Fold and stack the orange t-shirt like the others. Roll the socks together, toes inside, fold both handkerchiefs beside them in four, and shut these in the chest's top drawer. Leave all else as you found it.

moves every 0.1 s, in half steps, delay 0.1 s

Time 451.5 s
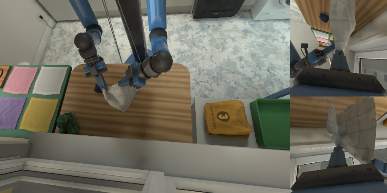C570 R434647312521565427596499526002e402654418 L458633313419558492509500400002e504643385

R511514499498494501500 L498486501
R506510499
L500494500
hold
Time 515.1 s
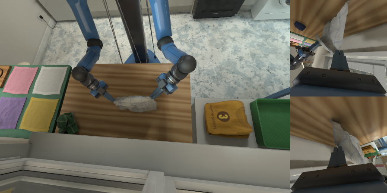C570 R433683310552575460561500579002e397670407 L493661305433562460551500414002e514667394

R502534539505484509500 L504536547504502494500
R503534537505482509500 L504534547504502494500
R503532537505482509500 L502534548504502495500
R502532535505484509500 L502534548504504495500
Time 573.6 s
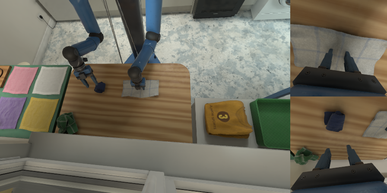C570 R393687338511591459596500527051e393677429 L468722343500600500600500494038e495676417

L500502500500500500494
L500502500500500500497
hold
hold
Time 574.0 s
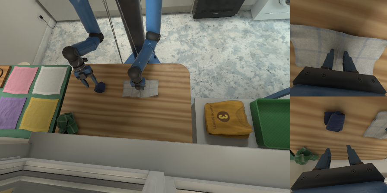C570 R393687338511591459596500527051e393677429 L468722343500600500600500494030e495676417

L501502502502500499495
hold
L500502500500500500500
hold
L500502500500500500494
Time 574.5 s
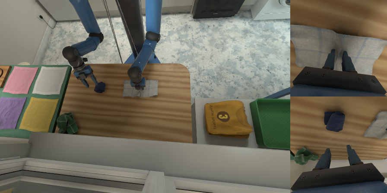C570 R393687338511591459596500527051e393677429 L468722343500600500600500494026e495676417

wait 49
L500502500500500500493
hold
hold
L500502500500500500504
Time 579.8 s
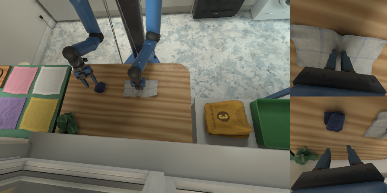C570 R393687338511591459596500527051e393677429 L468722343500600500600500494020e495676417

hold
hold
L500502500500500500496
hold
L501502502500500500495
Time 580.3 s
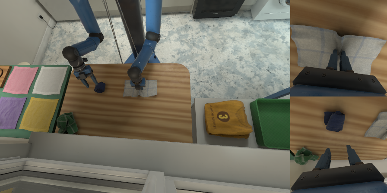C570 R393687338511591459596500527051e393677429 L468722343500600500600500494014e495676417

hold
L500502500
hold
L500502500500500500495
L500502500500500500495
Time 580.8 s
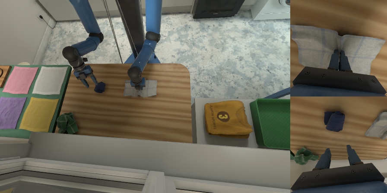C570 R393687338511591459596500527051e393677429 L468722343500600500600500494009e495676417

hold
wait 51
L501496502
L500490500498500501500
L501482497496502500500
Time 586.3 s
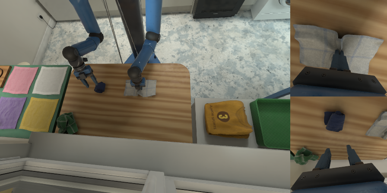C570 R393687338511591459596500527051e393677429 L468721343500600500600500494003e495676417

L503476496496502500500
L504470498494502501500
L503466496494502501500
L504462494493500499500
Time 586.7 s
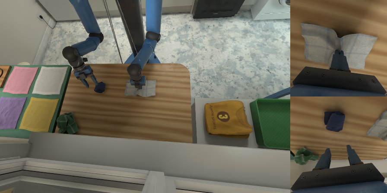C570 R393687338511591459596500527051e393677429 L468715342500600496600500492003e495676417

L506462490493502499500
L511462486493510499500
L515462481492516497500
L519462475491520496500
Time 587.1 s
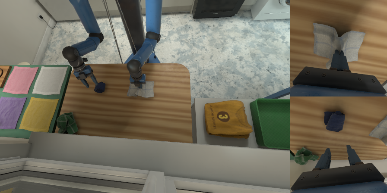C570 R393687338511591459596500527051e393677429 L470707340500600490599499487003e495676417

L521464471490524494500
L523464470490526494500
L523464470490526494500
L523464470490524494500
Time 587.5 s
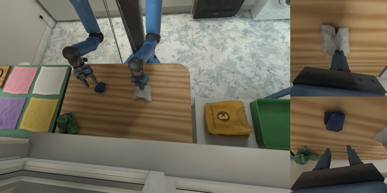C570 R393687338511591459596500527051e393677429 L475699333501599483595494470003e495675413

L523466470492524493500
L525472469492526493500
L526476468493526495500
L528482467495528496500
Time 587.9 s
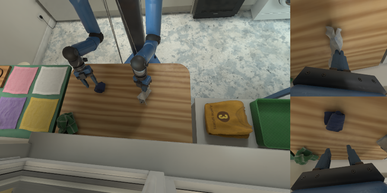C570 R393687338511591459596500527051e393677429 L480692327502597476587487453003e495674409

L531486468497528495500
L531492468498528492500
L531492468498528492500
L531492468499528494500
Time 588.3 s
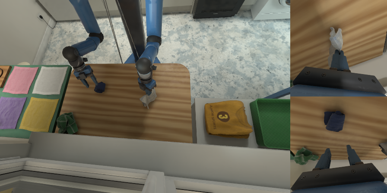C570 R393687338511591459596500527051e393677429 L487690319501597474574482435003e497672404

L531494468499528494500
L529494469497530495500
L528494472497528495500
L526494476499524494500
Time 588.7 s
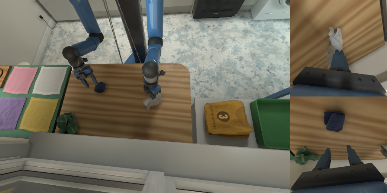C570 R393687338511591459596500527051e393677429 L493688312499596473557478421003e499670399

L520494478500520496500
L516494483499516498500
L512496489499510498500
L506498495
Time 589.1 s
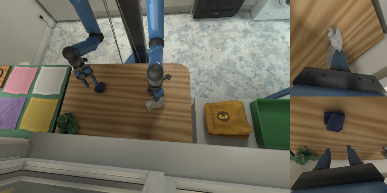C570 R393687338511591459596500527051e393677429 L498687308498596473545477414003e501668395

hold
hold
hold
hold
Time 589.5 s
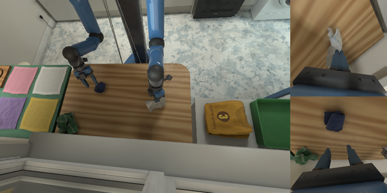C570 R393687338511591459596500527051e393677429 L498687307498596473544476414003e501668394

hold
hold
hold
hold
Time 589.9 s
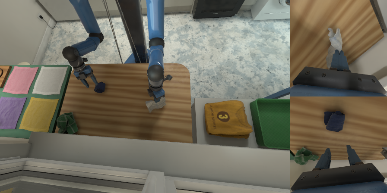C570 R393687338511591459596500527051e393677429 L498687307498596473544476414003e501668394

hold
hold
hold
hold
L510500497500504500500
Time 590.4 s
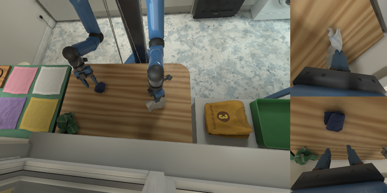C570 R393687338511591459596500527051e393677429 L498687308498596473544476414003e501668394

L519500493499508498500
L528500488496512497500
L535500484495518496500
L543500483495524494500
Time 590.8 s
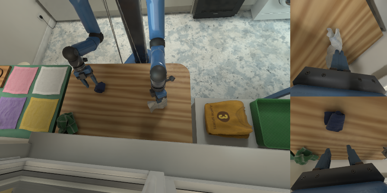C570 R393687338511591459596500527051e393677429 L502687306498596472539475412003e502668393

L547500482495528494500
L551500481495528494500
L552500478495528494500
L551502481495530494500
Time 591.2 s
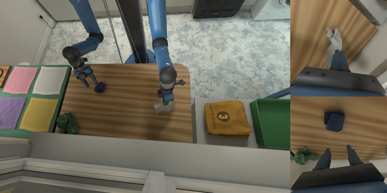C570 R393687338511591459596500527051e393677429 L512688302496595469520470407003e507667392

L545504488495528494500
L538506499493522495500
L529508508491514496500
L519514519490508498500
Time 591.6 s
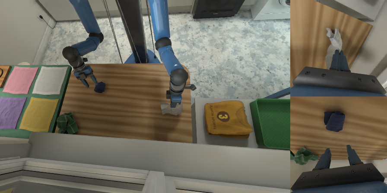C570 R393687338511591459596500527051e393677429 L522689299493594466500466406003e511666391

L513518529491504500500
L510520533489502501500
L506520533489502501500
L504522534491502500500
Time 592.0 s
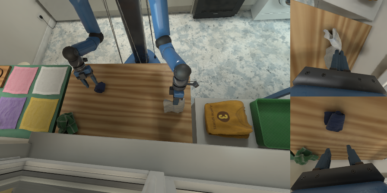C570 R393687338511591459596500527051e393677429 L525692304492591459495459409003e511670400

L504524534491500500500
L502524535491500500500
L502524535489500501500
L504524534489500501500
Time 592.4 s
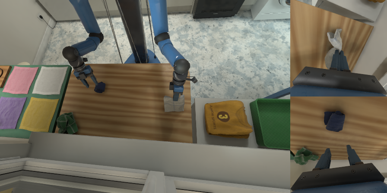C570 R393687338511591459596500527051e393677429 L526698312492588453495453412003e509674411

L502524535491500500500
L502526535493500499500
L503528532493498499500
L503528532493498499500
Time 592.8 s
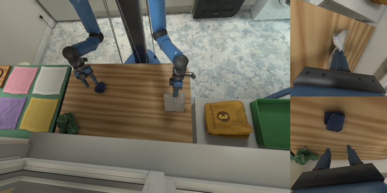C570 R393687338511591459596500527051e393677429 L527703319491584447495446416003e507677423

L503526532493500499500
L503526532
L501526533496500500500
L502526530495500498500
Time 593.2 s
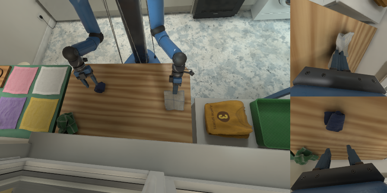C570 R393687338511591459596500527051e393677429 L527709326492582443495443418003e503678433

L503524528495500498500
L502520526496500497500
L501518524498500496500
L501516520498500496500
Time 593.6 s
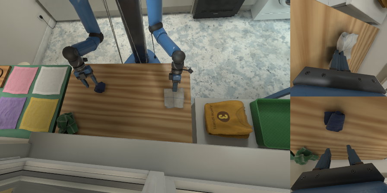C570 R393687338511591459596500527051e393677429 L528714333493580440495440420003e500678440

L502514517498500496500
L500512513
L500508509
hold
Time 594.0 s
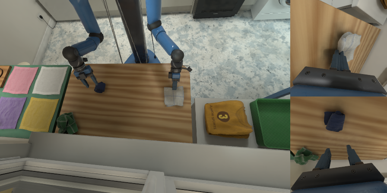C570 R393687338511591459596500527051e393677429 L528718337495579439493439421003e498677445

hold
L501500502
hold
L500500500500500500515
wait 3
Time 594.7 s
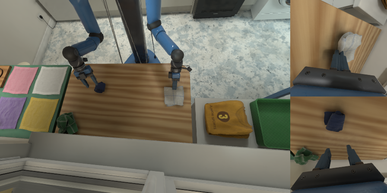C570 R393687338511591459596500527051e393677429 L528718337495579439493439421003e498677445

hold
hold
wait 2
L500494504
L500490509
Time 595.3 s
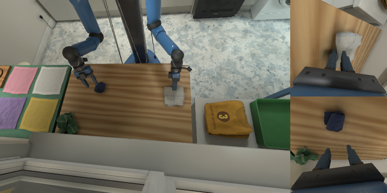C570 R393687338511591459596500527051e393677429 L528718337495579439493439421018e498677445

L501486511502500499500
L500484513504500500503
L501480515506500499500
L500476513509500500506
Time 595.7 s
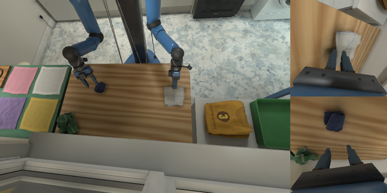C570 R393687338511591459596500527051e393677429 L528716339495580441493440420018e497677446

L496474509510496502500
L493474504512492505509
L489474497515488508500
L486476489517484511503
